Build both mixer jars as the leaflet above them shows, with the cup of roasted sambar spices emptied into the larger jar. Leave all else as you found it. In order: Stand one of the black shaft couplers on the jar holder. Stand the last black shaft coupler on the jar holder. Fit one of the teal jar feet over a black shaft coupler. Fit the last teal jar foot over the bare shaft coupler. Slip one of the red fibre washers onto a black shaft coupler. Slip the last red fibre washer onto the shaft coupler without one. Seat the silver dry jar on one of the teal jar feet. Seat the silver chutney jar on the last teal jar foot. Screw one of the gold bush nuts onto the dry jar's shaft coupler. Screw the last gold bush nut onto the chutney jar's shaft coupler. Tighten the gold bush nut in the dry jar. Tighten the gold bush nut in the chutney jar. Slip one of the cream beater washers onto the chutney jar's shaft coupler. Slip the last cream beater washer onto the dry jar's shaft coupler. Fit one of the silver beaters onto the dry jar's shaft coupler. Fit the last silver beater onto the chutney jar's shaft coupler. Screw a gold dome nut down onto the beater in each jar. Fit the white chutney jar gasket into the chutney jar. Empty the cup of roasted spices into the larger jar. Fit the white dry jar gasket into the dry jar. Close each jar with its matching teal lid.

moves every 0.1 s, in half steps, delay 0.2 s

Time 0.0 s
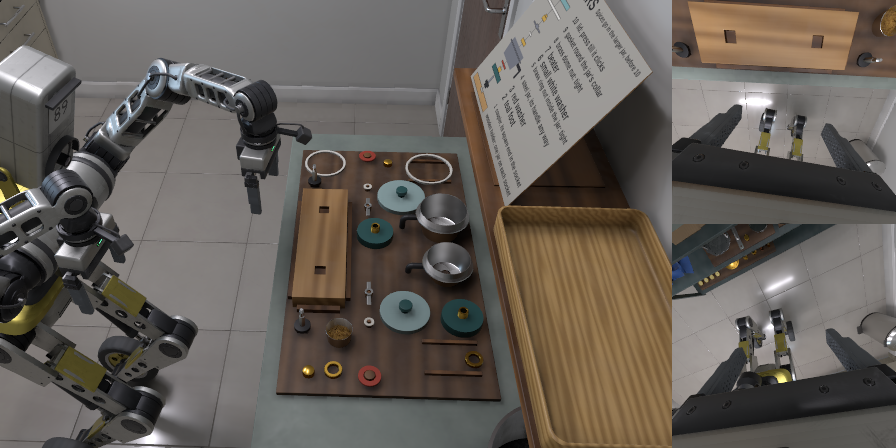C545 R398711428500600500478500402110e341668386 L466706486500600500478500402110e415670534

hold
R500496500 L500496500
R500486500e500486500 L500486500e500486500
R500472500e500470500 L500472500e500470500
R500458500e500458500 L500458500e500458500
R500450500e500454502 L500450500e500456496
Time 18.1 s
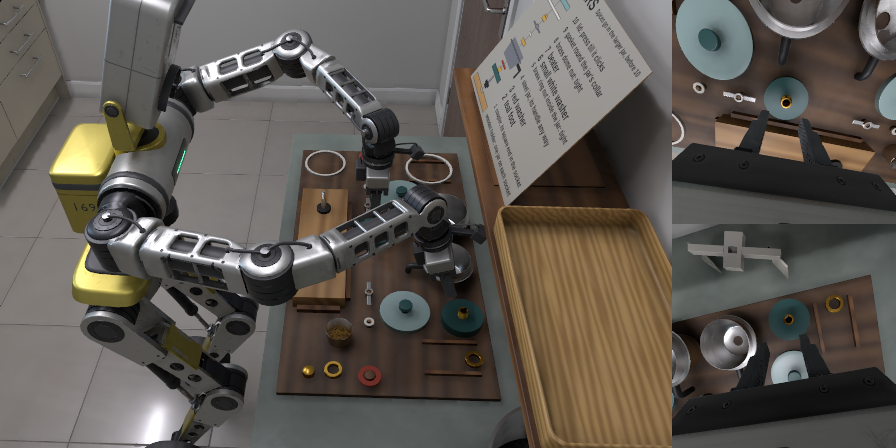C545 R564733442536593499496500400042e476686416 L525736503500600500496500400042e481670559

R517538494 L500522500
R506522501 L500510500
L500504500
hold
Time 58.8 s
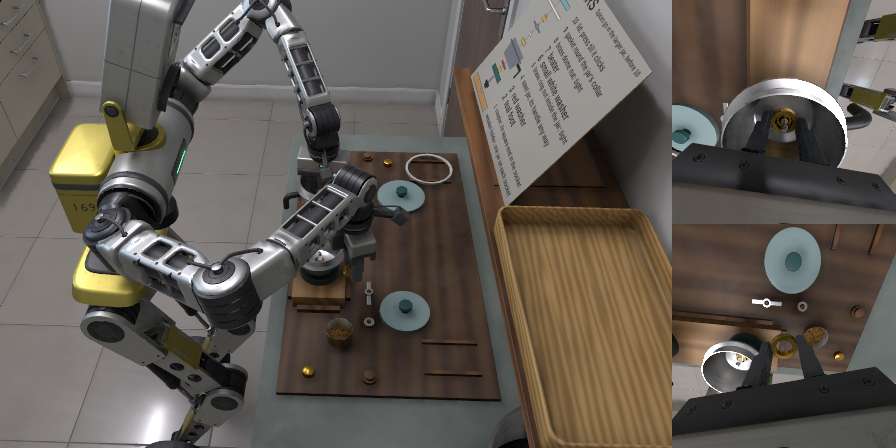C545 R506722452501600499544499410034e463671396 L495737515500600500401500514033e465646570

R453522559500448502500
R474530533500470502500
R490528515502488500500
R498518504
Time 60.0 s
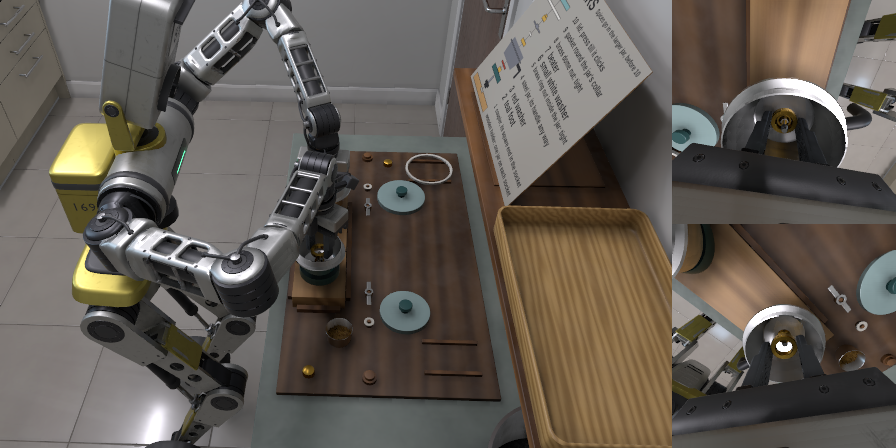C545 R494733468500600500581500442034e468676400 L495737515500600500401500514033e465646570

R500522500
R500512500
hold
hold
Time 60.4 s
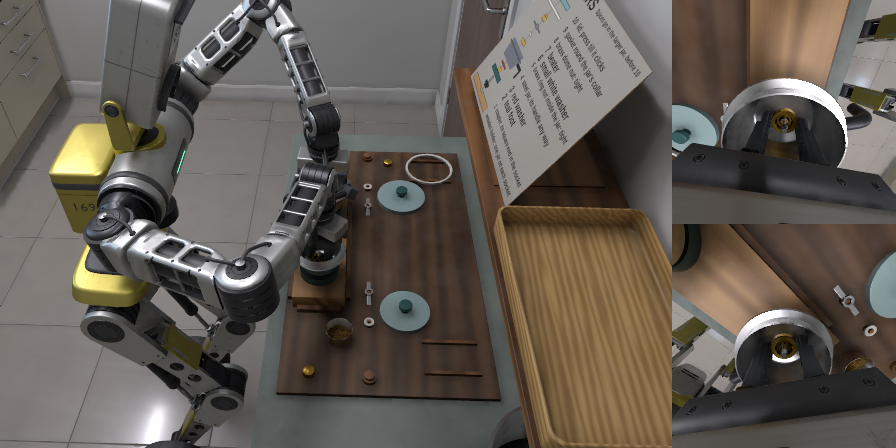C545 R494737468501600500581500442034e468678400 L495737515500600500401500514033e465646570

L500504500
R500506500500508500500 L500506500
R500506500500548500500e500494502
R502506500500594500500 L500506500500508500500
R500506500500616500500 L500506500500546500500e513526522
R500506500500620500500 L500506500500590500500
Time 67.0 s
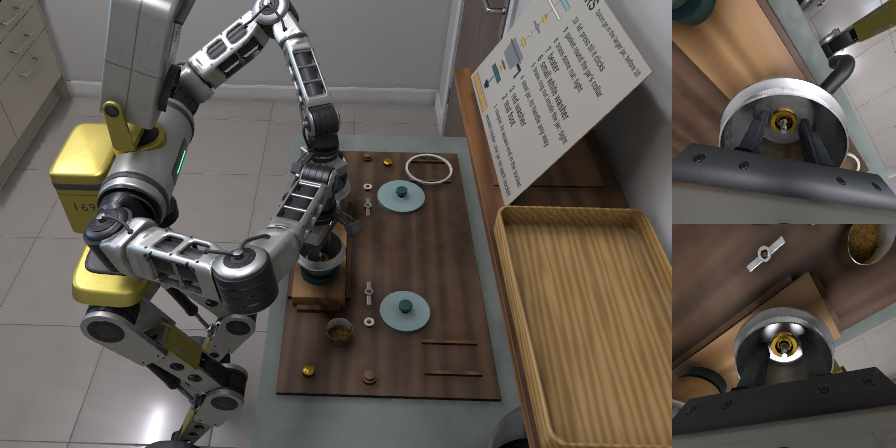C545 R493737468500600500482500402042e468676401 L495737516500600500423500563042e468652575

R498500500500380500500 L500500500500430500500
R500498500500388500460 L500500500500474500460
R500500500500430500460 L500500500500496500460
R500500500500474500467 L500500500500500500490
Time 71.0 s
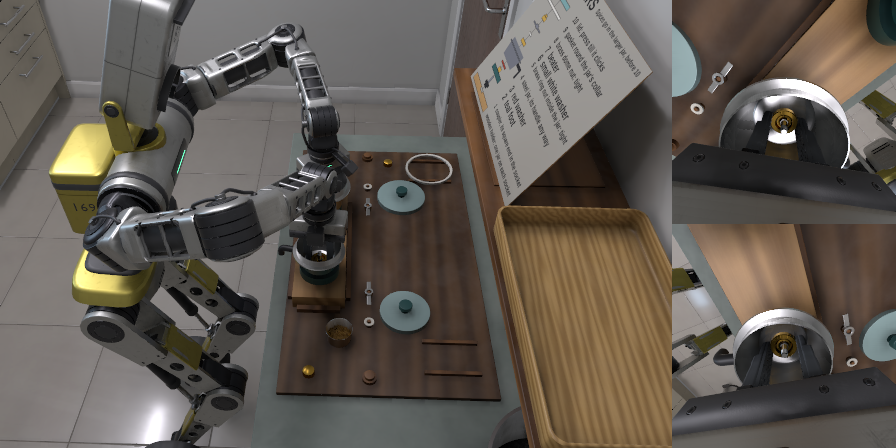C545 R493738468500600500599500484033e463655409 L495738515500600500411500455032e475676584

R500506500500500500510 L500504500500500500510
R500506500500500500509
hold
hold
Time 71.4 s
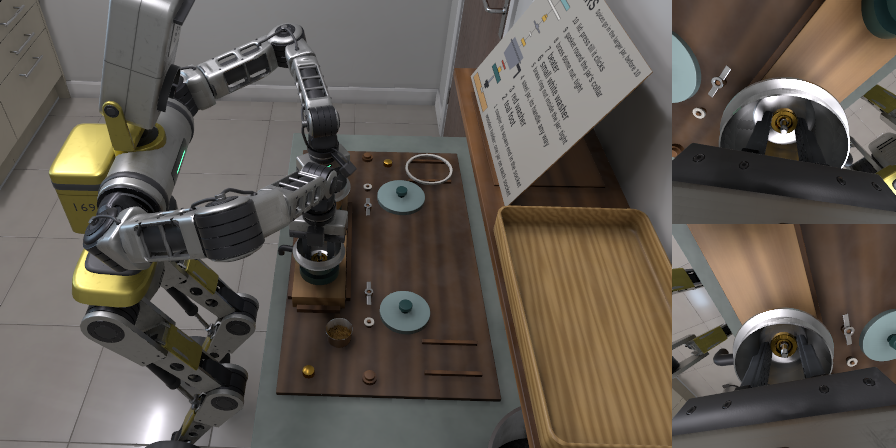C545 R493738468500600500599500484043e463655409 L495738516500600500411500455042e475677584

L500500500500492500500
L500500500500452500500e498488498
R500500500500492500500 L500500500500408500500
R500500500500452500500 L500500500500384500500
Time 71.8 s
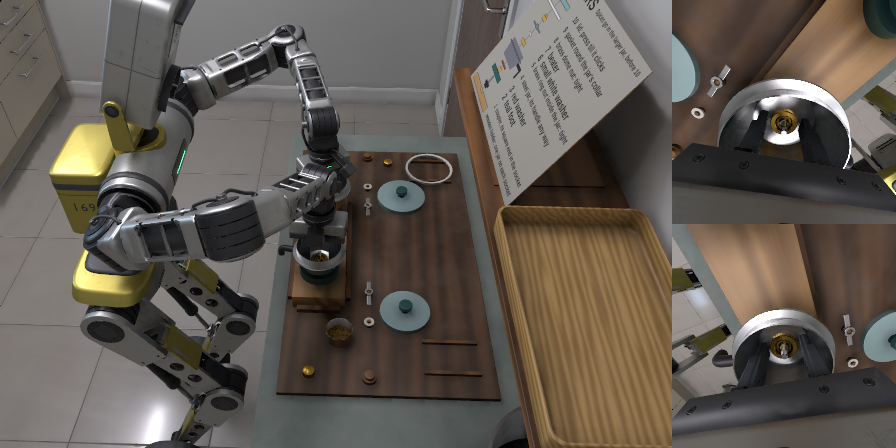C545 R493738468500600500599500484042e463655409 L495738516500600500414500449042e475676584

R500500500500406500500 L500500500500380500500e498486496
R502500500500384500500 L500500500500380500500
R500500500500380500500 L500500500500378500500
R500500500500378500500e505520491 L500500500500378500500e497484496
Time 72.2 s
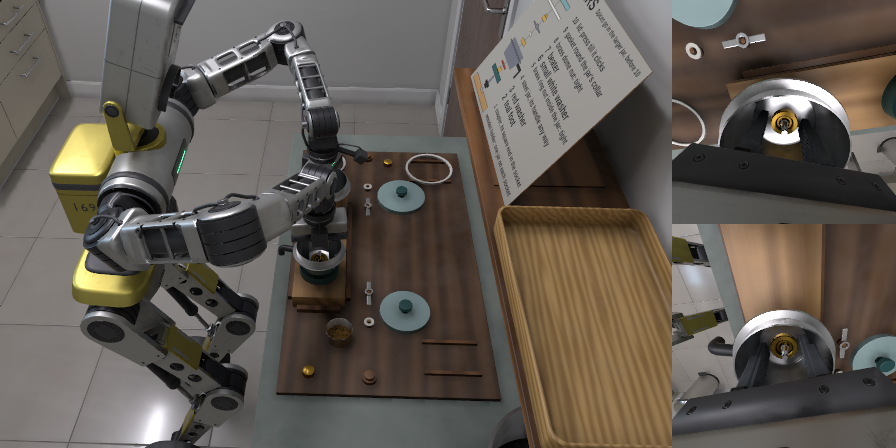C545 R493738468500600500592500539042e464659407 L495738516500600500490500401042e474673584

R500500500500378500500 L500500500500378500500
R500500500500380500500 L500500500500380500500
R500500500500380500500 L500500500500380500500e497484496
R500500500500378500500 L500500500500378500500
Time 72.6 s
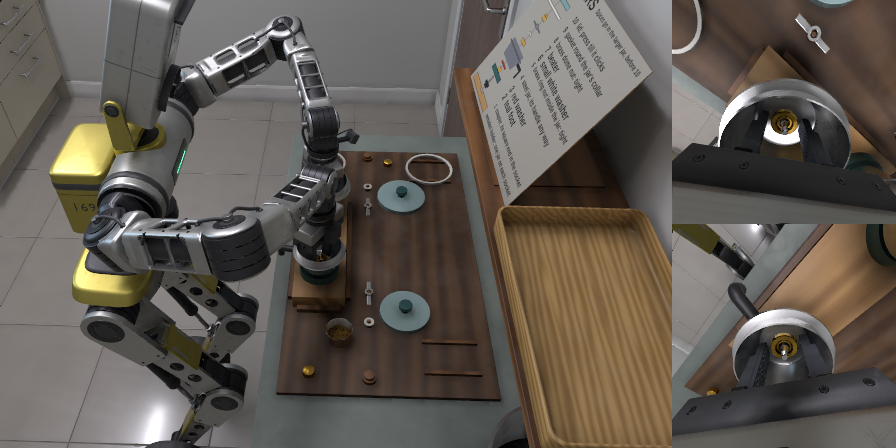C545 R493738468500600500538500592042e466663404 L495738516500600500563500422042e474670583

R500498500500378500500e505518495 L500498500500378500500
R500498500500380500500 L500500500500380500500
R500500500500380500500 L500500500500380500500e495478493
R500502500500378500500 L500500500500378500500
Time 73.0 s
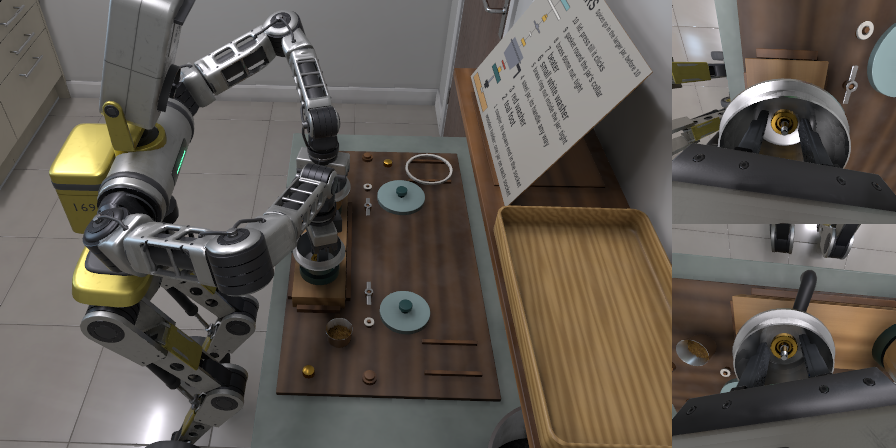C545 R493738468500600500452500588042e467668403 L495738516500600500600500499042e473667582

R500500500500378500500e502512496 L500498500500378498500
R500500500500380500500 L500500500500380500500
R500500500500380500500 L500500500500380500500e493476491
R500500500500378500500 L500500500500378500500
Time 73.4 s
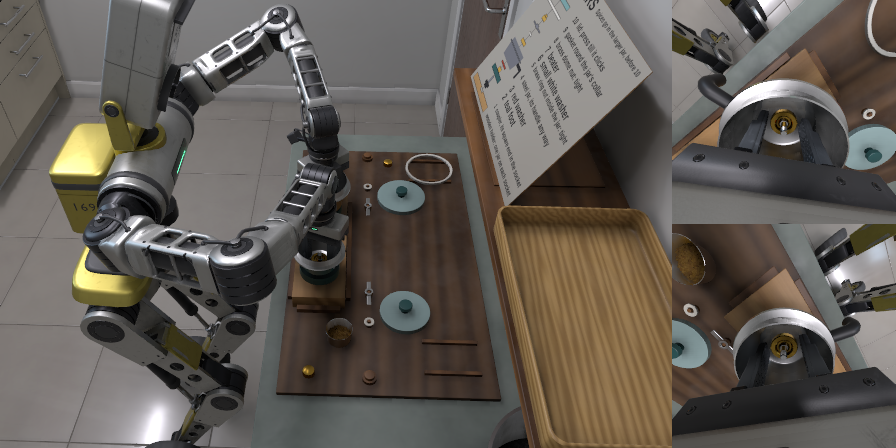C545 R494738468500600500402500519042e467671402 L495738516500600500564500577042e472662580

R500498500500378500500e500510496 L500498500500378500500
R500500500500380500500 L500500500500380500500
R500500500500380500500 L500500500500380500500e492472483
R500500500500378500500 L500500498500380500500
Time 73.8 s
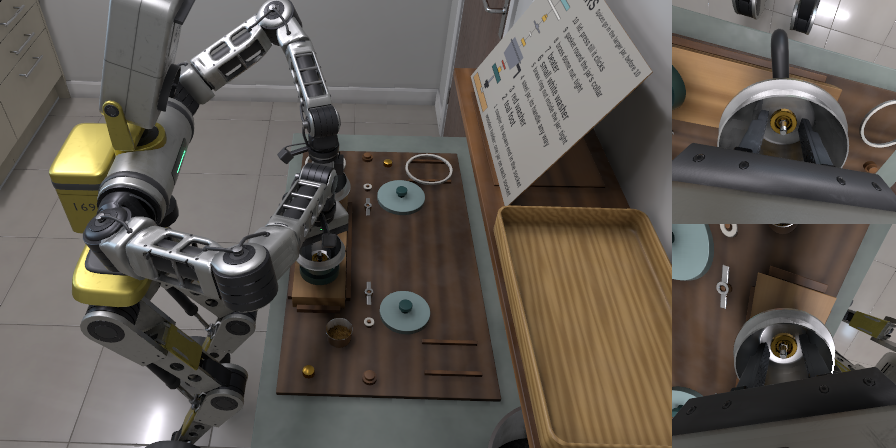C545 R493738468500600500431500428042e468674401 L495738516500600500470500595042e470657578

R500500500500378500500 L500498500500380500500
R500500500500378500500e500508498 L500500500500378500500
R500500500500380500500 L500500500500386500500
R500500500500380500500 L500500500500428500500
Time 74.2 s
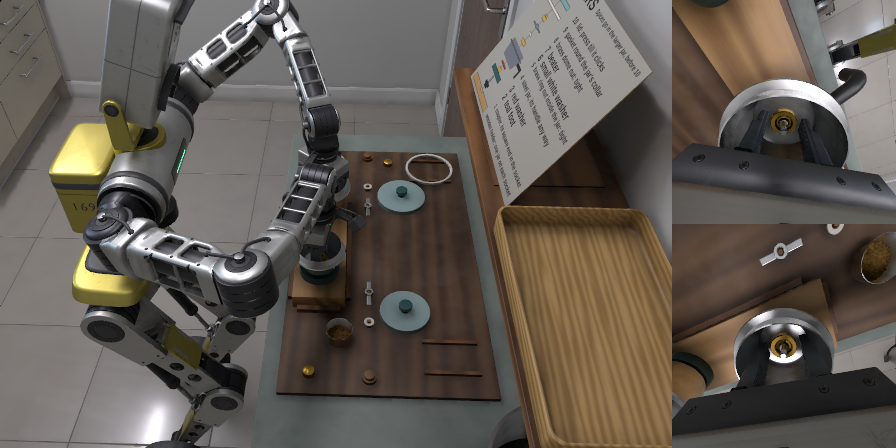C545 R493738468500600500501500400042e468676401 L495738515500600500412500548042e468651575

R500500500500386500460 L500500500500474500460
R502500500500428500460 L500500500500496500460
R500500500500472500467 L500500500500500500460
hold
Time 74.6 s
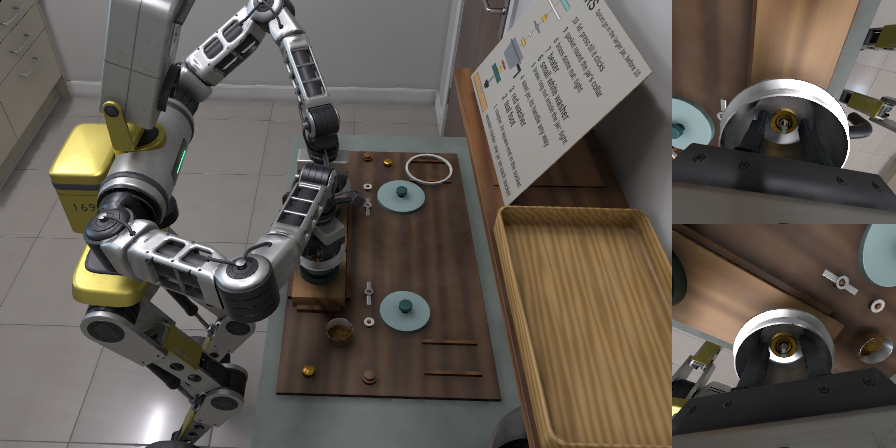C545 R493738468500600500574500433033e468679400 L495738515500600500400500506033e467649573

hold
R500502500 L500502500
R500504500500510500500 L500504500
R500506500500550500500e500492502
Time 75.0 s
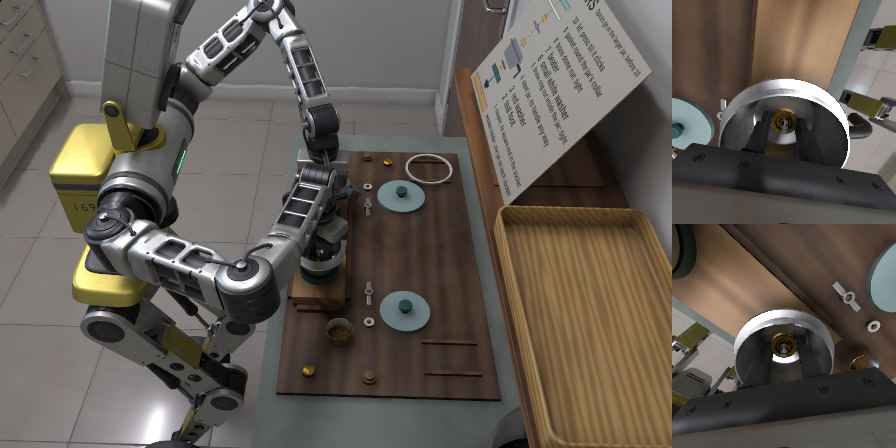C545 R494738468500600500578500437033e468679400 L495738515500600500400500506033e467649573

R500506500500594500500 L500506500500508500500
R500506500500616502500 L500506500500550500500
R500506500500622502500 L500506500500594500500
R500506500500624502500e499486506 L500506500500618500500
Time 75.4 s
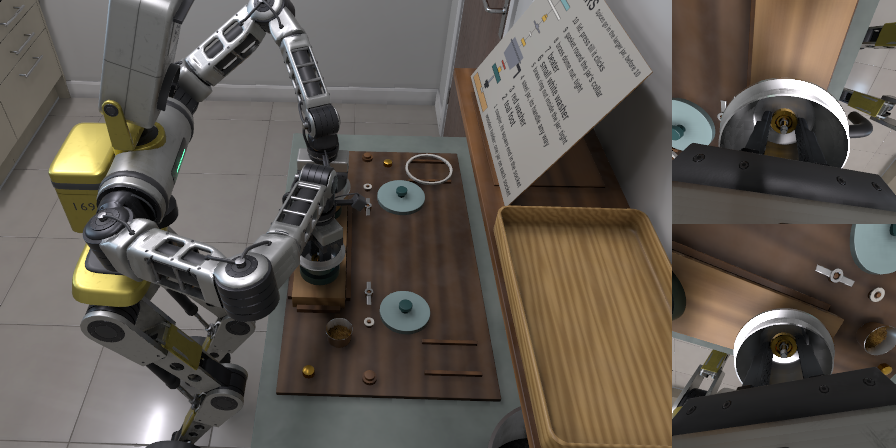C545 R494738468500600500533500405032e468677400 L495738515500600500402500520033e468650574

R500506500500624500500 L500506500500622500500e510526515
R500506500500622500500 L500506500500622500500
R500506500500622500500 L500506500500624500500
R500506500500624502500 L500506500500624500500
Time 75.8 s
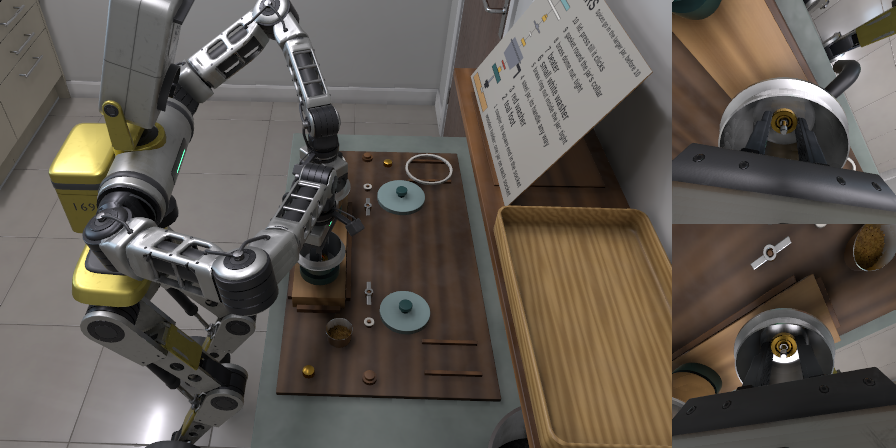C545 R494738468500600500447500415032e468674401 L495738515500600500451500587033e470656577

R500506500500624502500e498488502 L500506500500622500500
R500506500500622500500 L500506500500622500500
R500506500500622500500 L500506500500624500500e505520507
R500506500500624500500 L500506500500624500500
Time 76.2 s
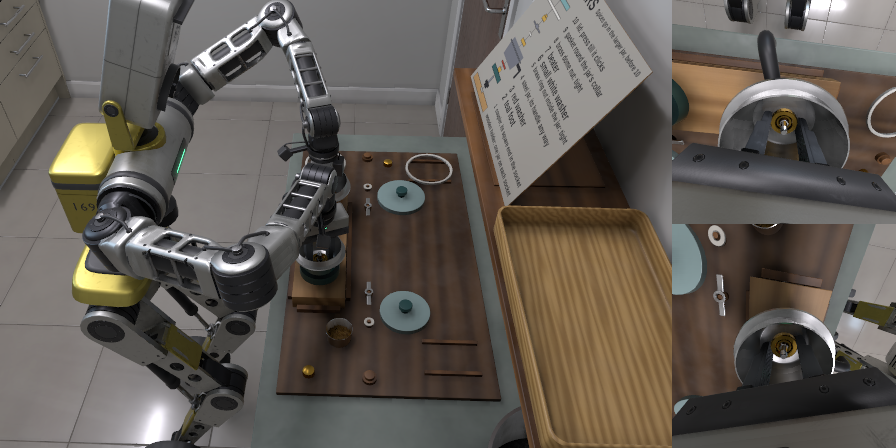C545 R494738468500600500401500487032e467672402 L495738515500600500537500593033e472662580

R500506500500624500500e497482506 L500506500500624500500
R500506500500622500500 L500506502502622500500
R500506500500622500500 L500506502500622500500
R500506500500624500500 L500506502500624500500e506520503
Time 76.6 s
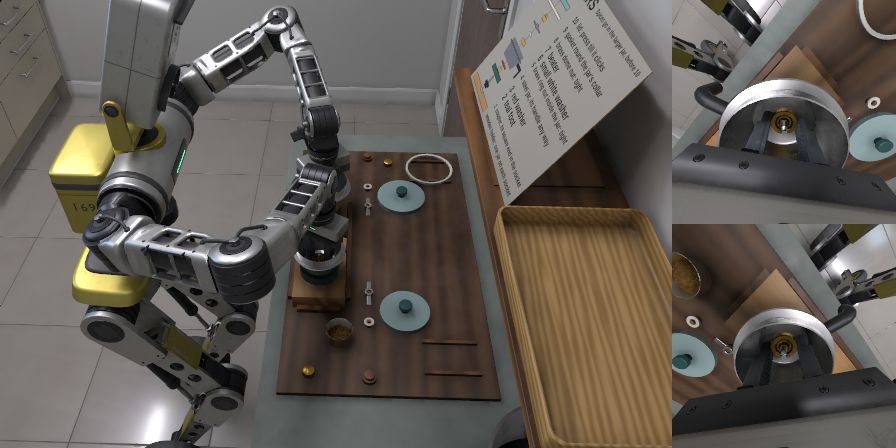C545 R493738468500600500427500569032e467669403 L495738515500600500595500530033e473665582

R500506500500624502500 L500506500500624500500
R500506500500622502500e497478510 L500506500502622500500
R500506500500622500500 L500506502500622500500
R500506500500624500500 L500506502500624500500e502512504
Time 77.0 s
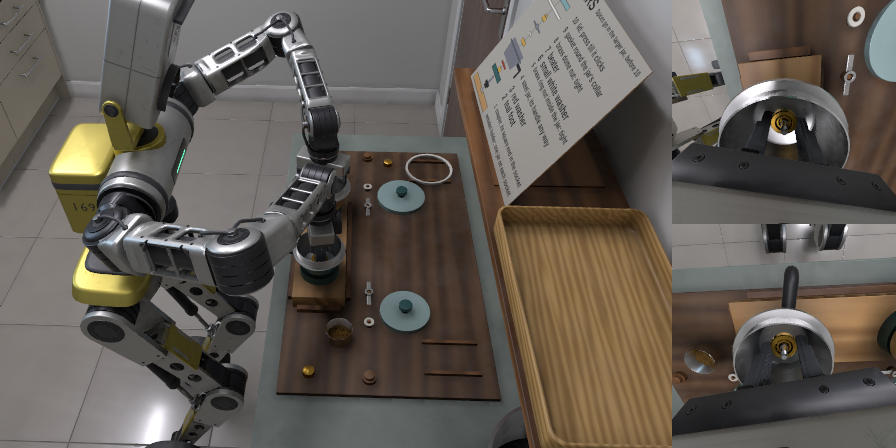C545 R493738468500600500507500600032e466665404 L495738515500600500584500445033e474669583

R500506500500624500500 L500506500500624500500
R500506500500624500500 L500506500500624500500
R500506500500622500500e495476511 L500506500500622500500
R500506500502622500500 L500506500500622500500
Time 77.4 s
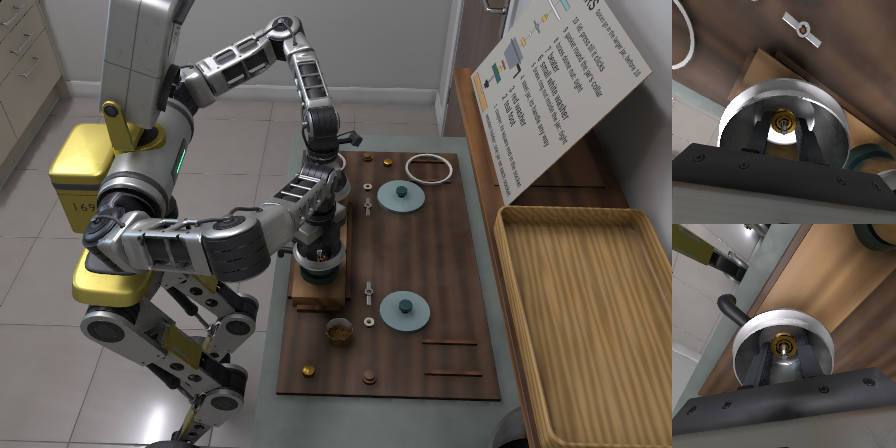C545 R493738468500600500582500557032e465661406 L495738515500600500510500401033e474672584

R500506500502616500500 L500506500500624500500
R500506500500574500500 L500506500500624500500e502512502
R500506500500530500500 L500506500500614500500
L500504500500574500500
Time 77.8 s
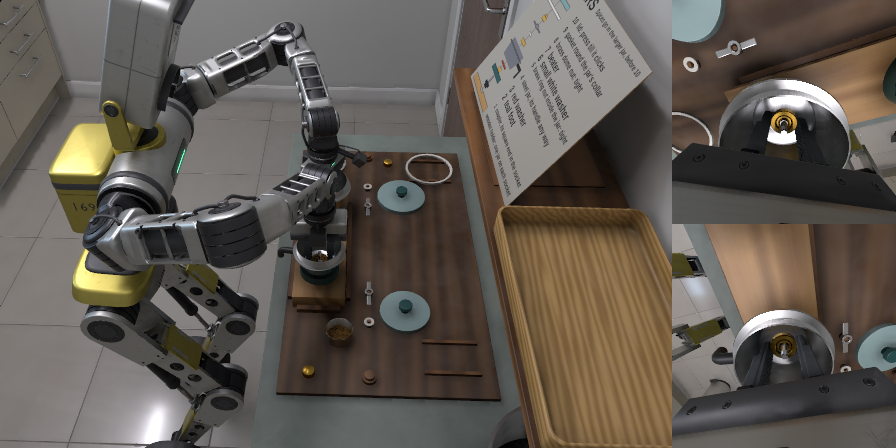C545 R494738468500600500599500487032e464656408 L495738515500600500429500429033e475675584

L500504500500530500500
hold
hold
R500504500500500500510 L500504500500500500510
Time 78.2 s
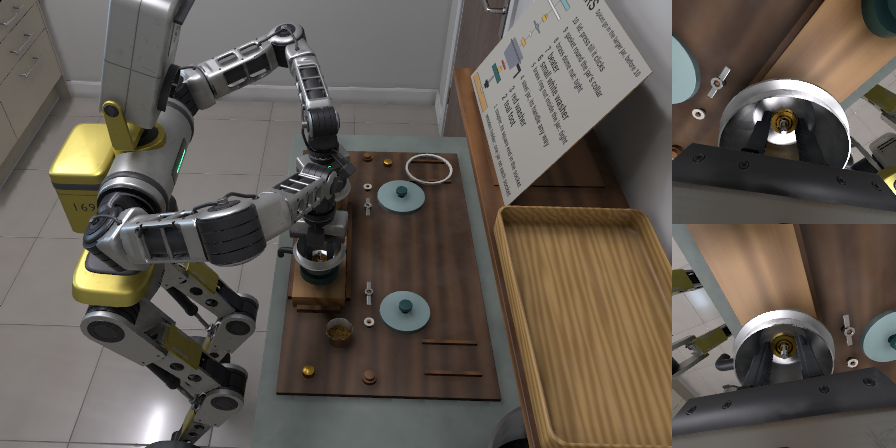C545 R494738468500600500599500484032e464656408 L495738515500600500410500456033e475676584

L500504500500500500509
hold
hold
hold
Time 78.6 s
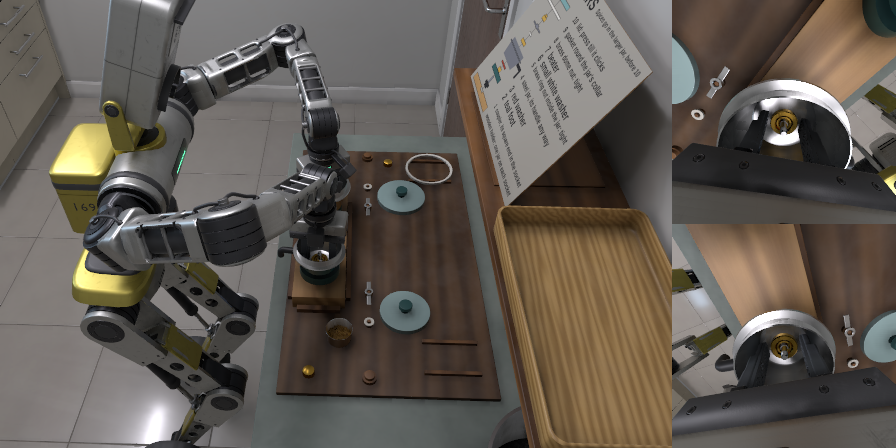C545 R493738468500600500599500484042e464656408 L495739515500600500410500455042e475676584

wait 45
L500500500500498500500
L500500500500482500500
L500500500500460500500
L500500500500432500500
R500498500 L500500500500410500500e498488498
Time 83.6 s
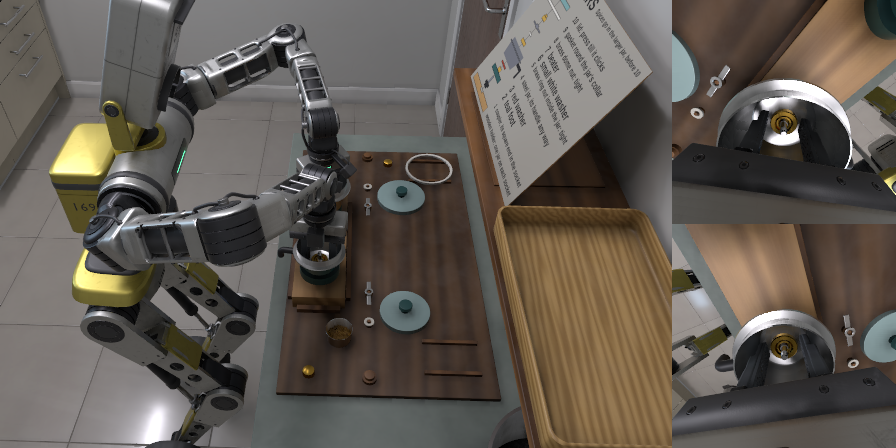C545 R493738468500600500599500484042e464656408 L495739515500600500415500447042e475676584

R500482500 L500500500500398500500
R500458500 L500500500500392500500
R500428502500494500500 L500500500500390500500e496482500
R498414504500482498500 L500500500500388500500
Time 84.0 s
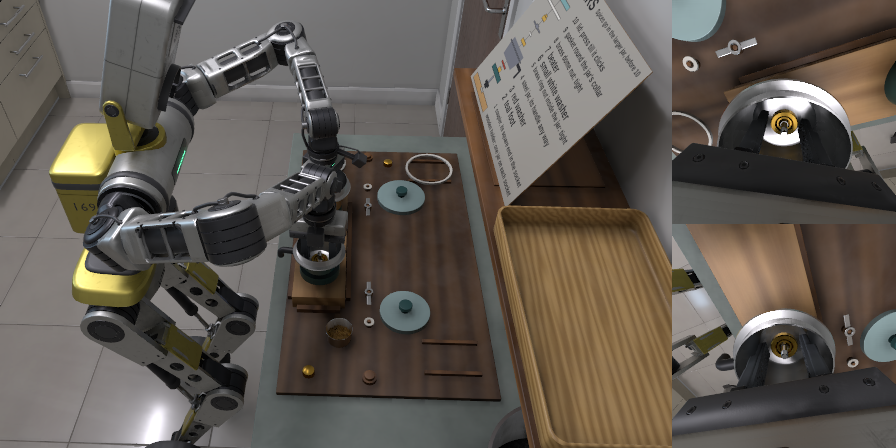C545 R493736468500600500599500484042e463655407 L495738515500600500465500406042e474674584

R492430513501448492500 L500498500500388500500
R485458524500414486500e489490495 L500500500500388500500
R482480528498394484500e496498498 L500500500500388500500
R482488530496390481500 L500500500500388500500
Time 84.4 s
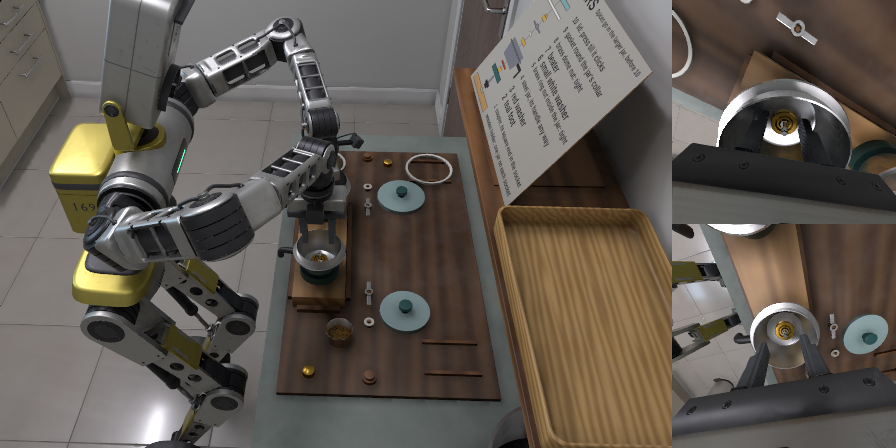C545 R492720471506600501598494520042e459651406 L495738515500600500553500415042e474671583

R484494530492392481500 L500498500498388500500e494482497
R484498530488392480497 L500500500498388500500
R482500530485392478500 L500500500500388500500
R482500528483394478500 L500500500500388500500e497482494
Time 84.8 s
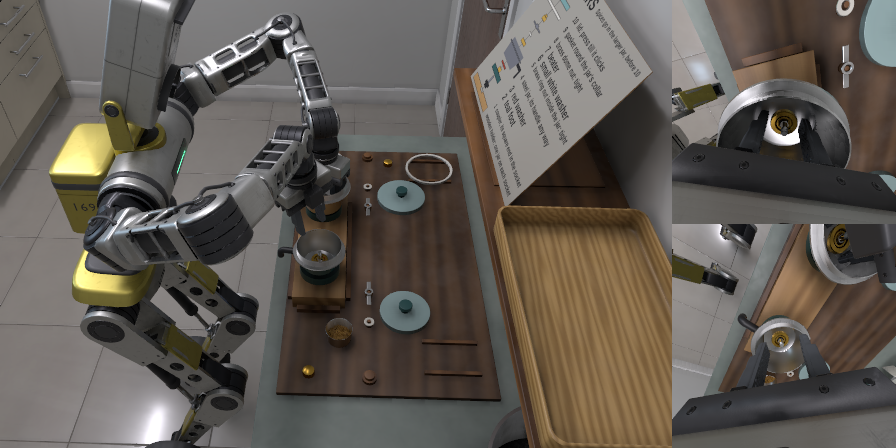C545 R489718476516599505561487578042e460652406 L495738515500600500596500471042e473668582

R482502528479396477500 L500498500500390500500
R482504528477396477500e506496515 L500500500500390500500
R482504530473396475500 L500500500500388500500
R482504528471396474500 L500500500500388500500e493478491
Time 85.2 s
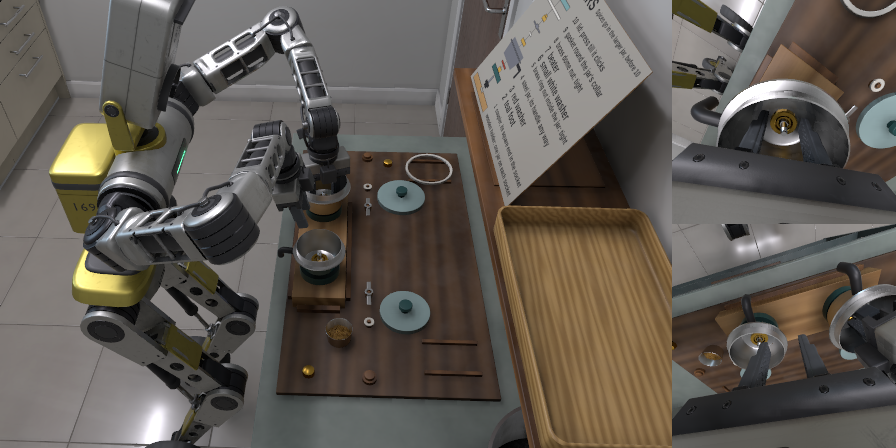C545 R484719483529595508477499597039e461652408 L495738515500600500581500558042e472664581

R482504530467398474500 L500498500500388500500
R482504528463400473500e507490529 L500498500500388500500
R482506528461402471500e506486535 L500500500500388500500
R482508528459402471500e504484537 L500500500500388500500
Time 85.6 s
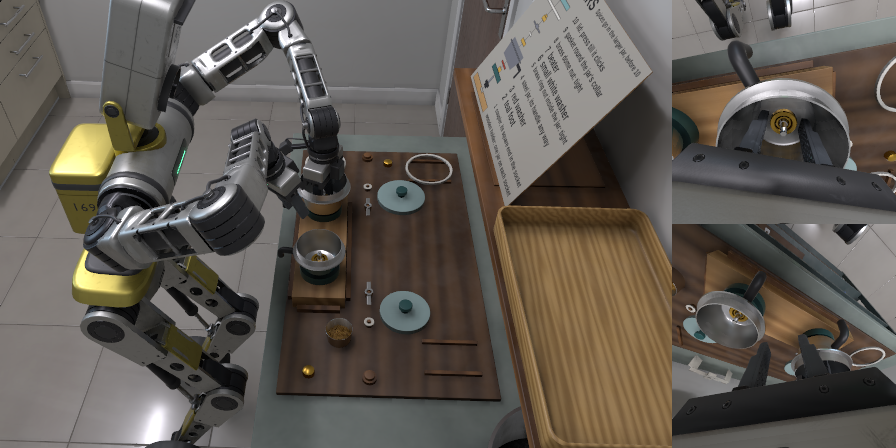C545 R481719489538592511424524561039e463651413 L495738515500600500522500597042e471660579

R482508530455404470500 L500500500500388500500
R482508530451406470500 L500500500500390500500
R482508528450408468500 L498500502500394500500
R482508528448410467500e494476554 L500498500500398500500e490472483
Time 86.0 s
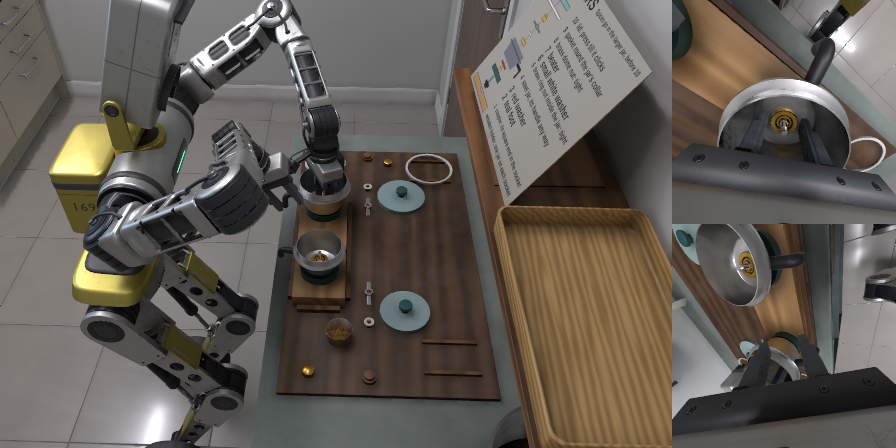C545 R477721496550585515418552477039e464648422 L495738515500600500436500577042e470655577

R482510528444412467500e489472561 L500498500500412500500
R482512528442414467500e486472565 L500500500500428500500
R482512528442418467500e484476567 L500500500500448500500
R485512526443424469500e480478566 L500500500500466500500
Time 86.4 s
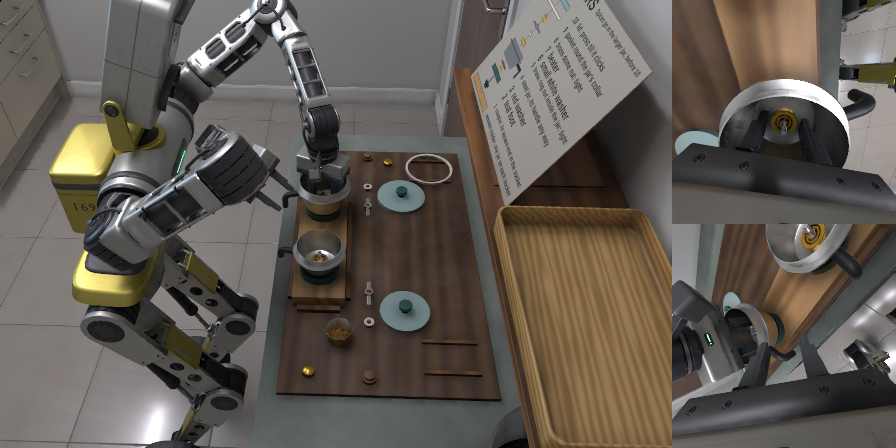C545 R473723501559579517460547422039e462642435 L495738516500600500404500528042e468650574

R485514522449436472500e478482562 L500500500500482500500
R488514519456450477500
R492514513468466482500
R495512507479478489500
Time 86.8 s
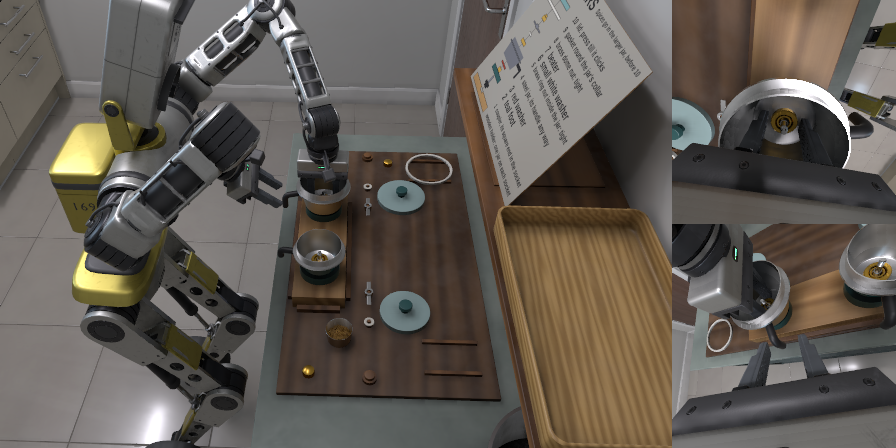C545 R470726506567571520518510402039e457638448 L495738516500600500400500506042e467649573

R498508504491488495500
hold
hold
hold
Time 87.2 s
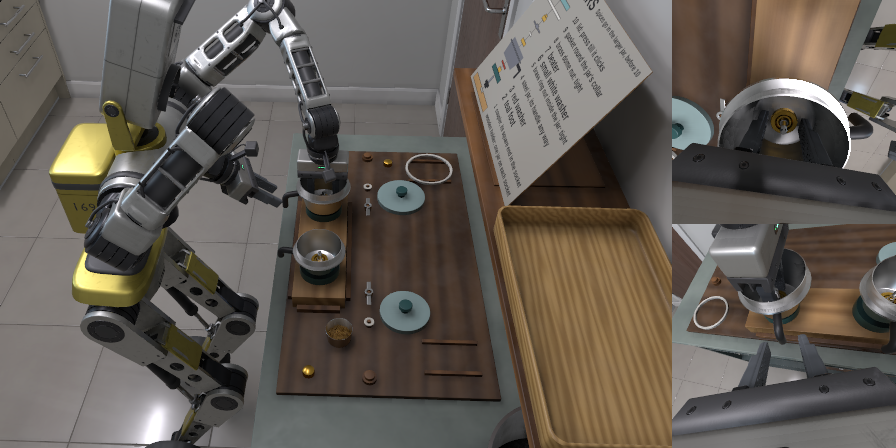C545 R469728508569569521529499404039e456638452 L495738516500600500400500506042e467649573

R513512508500508500500
R526524517500512500500
R530528516500510500500 L500500500
R525522509
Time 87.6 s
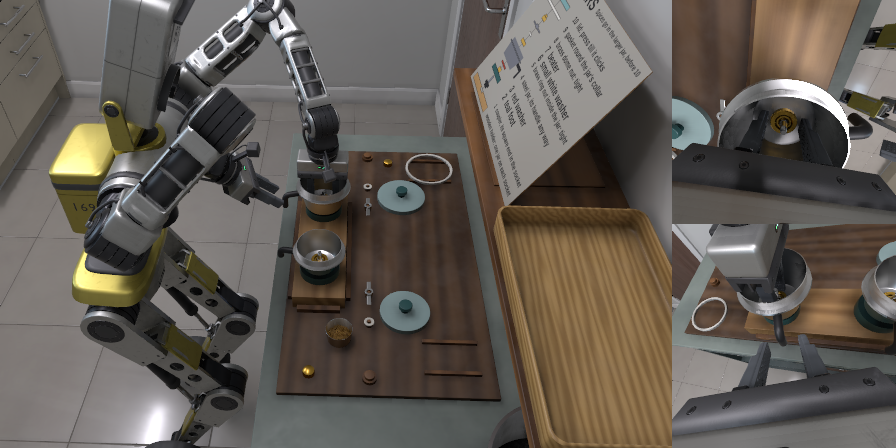C545 R472730509570569517525499403039e457640456 L495738516500600500400500506042e467649573

R514512504
hold
hold
R500500500500500500461 L500500500500500500460
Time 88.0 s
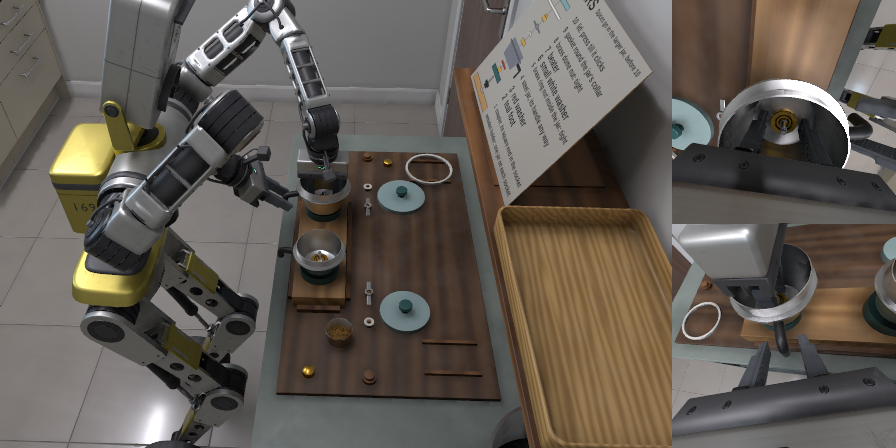C545 R475734511570569516523499403039e459643458 L495738515500600500400500507042e467649573

L500500498500500500460
L500500500500500500463
hold
hold
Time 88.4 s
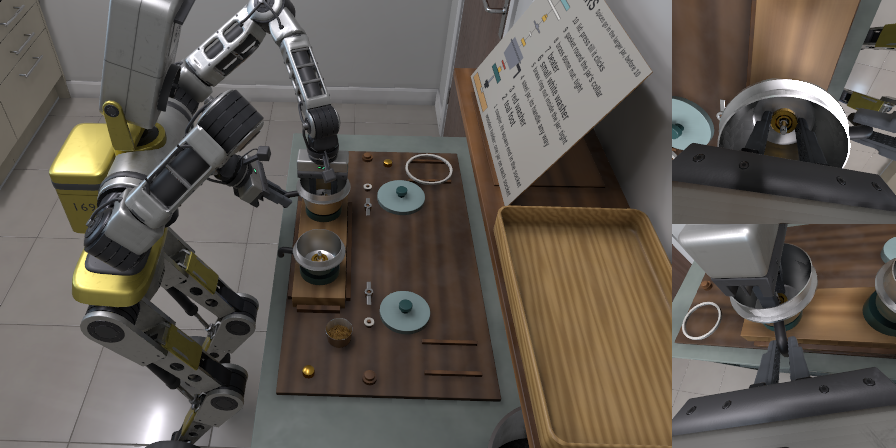C545 R475734511570569516523499403013e459643458 L495738515500600500400500507034e467649573

hold
L500502500
L500504500500508500500
L500504500500548500500
L500504500500592500500
L500504500500616500500
L500504500500622500500
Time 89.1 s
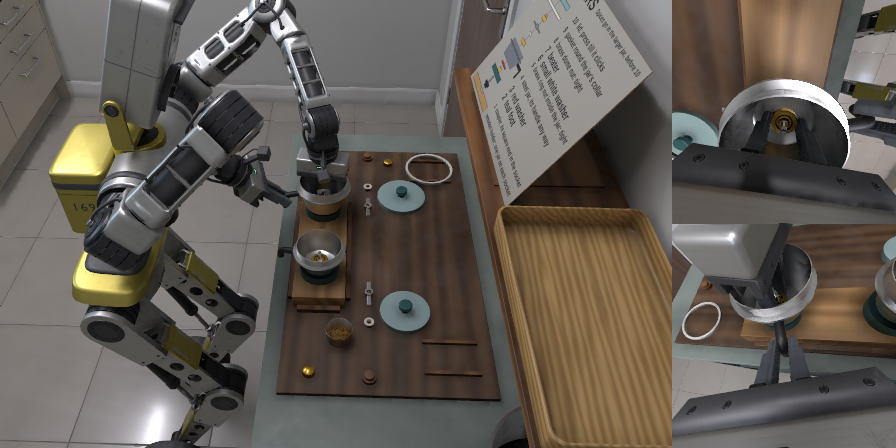C545 R475734511570569516523499403013e459643458 L495738515500600500408500539034e468652575

L500504500500622500500
L500504500500622500500e508524513
L500504500500622500500
L500504500500622500500
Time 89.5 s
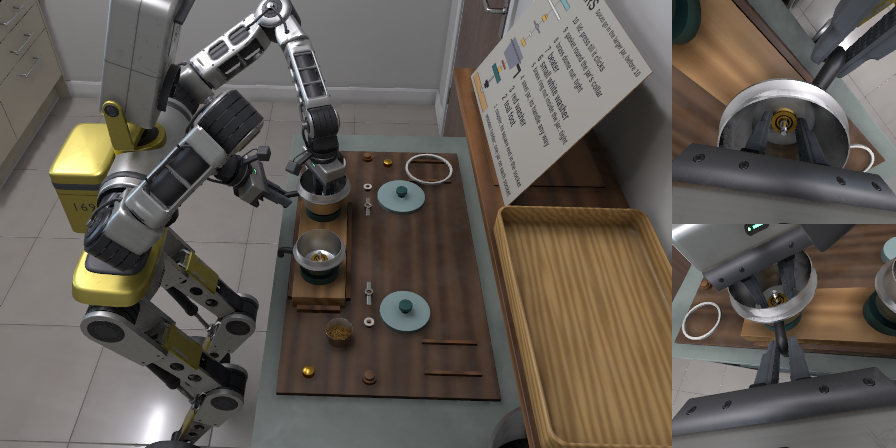C545 R475734511570569516523499403013e459643458 L495738515500600500471500596034e470657578

L500504500500622500500
L500504500500622500500e507522507
L500504502500622500500
L500504502502622500500
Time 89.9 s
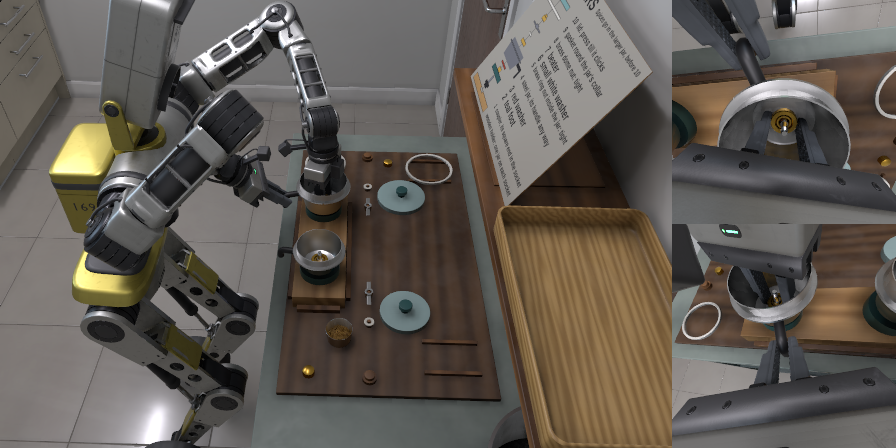C545 R475734511570569516523499403013e459643458 L495738515500600500564500577034e472662581

L500504502502622500500
L500504502500624500500e503518504
L500504502500624500500
L500504502500624500500
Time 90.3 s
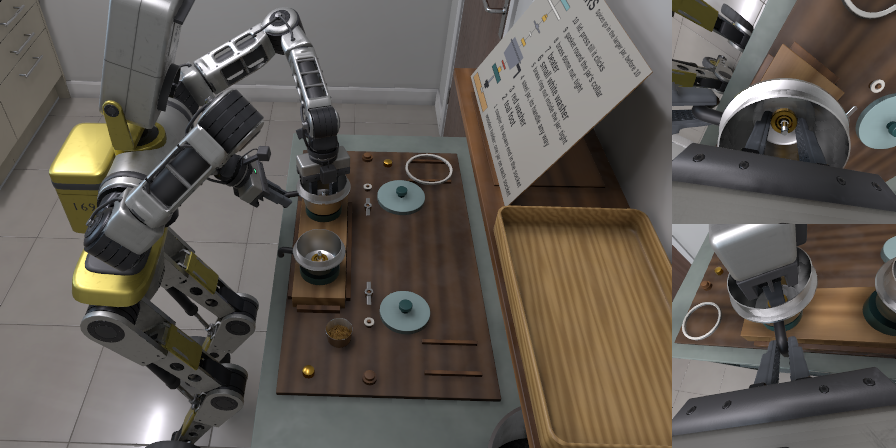C545 R475734511570569516523499403013e459643458 L495738515500600500599500511034e473667582

L500502502500624500500
L500502502502624500500e504512502
L500502502502624500500
R500500498500498500500 L500502502500624500500
